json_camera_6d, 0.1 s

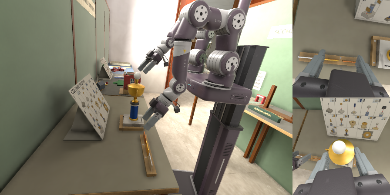R -20 -165 850, -67 74 -5, -44 -35 83, 64. L 1 116 675, -62 76 22, -9 -35 93, 79. Base. Camera 484, 11 -94 -33
{"right": {"position": [-0.020, -0.165, 0.850], "rotation": [-0.594, -0.581, -0.557, -0.439, -0.345, 0.829], "gripper": 0.064}, "left": {"position": [0.001, 0.116, 0.675], "rotation": [-0.783, -0.555, -0.280, -0.088, -0.346, 0.934], "gripper": 0.079}, "base": [0.000, 0.000, 0.000]}

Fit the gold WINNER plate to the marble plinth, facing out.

{"right": {"position": [-0.015, -0.179, 0.870], "rotation": [-0.613, -0.590, -0.525, -0.395, -0.347, 0.851], "gripper": 0.064}, "left": {"position": [0.021, 0.161, 0.664], "rotation": [-0.775, -0.553, -0.305, -0.124, -0.340, 0.932], "gripper": 0.079}, "base": [0.000, 0.000, 0.000]}
